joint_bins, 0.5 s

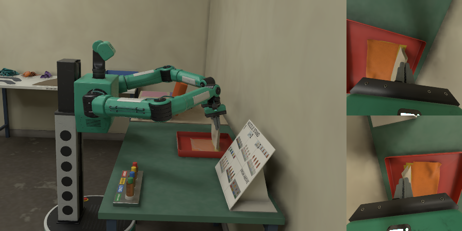R joints 96 31 -86 78 -96 89 -49, 738 -190 161, 23 0 -97, -97 -9 -23, 2. L joints 105 12 -101 68 -84 80 -30, 738 24 162, 22 -1 -97, 97 9 22, 2. Torso joints 514. Base. Camera 433 -2031 713, 3 97 -26, 100 -2 5

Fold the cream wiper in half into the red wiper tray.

123 140 126 156 120 122 144 0 128 137 124 157 118 119 149 0 128 128 128 128
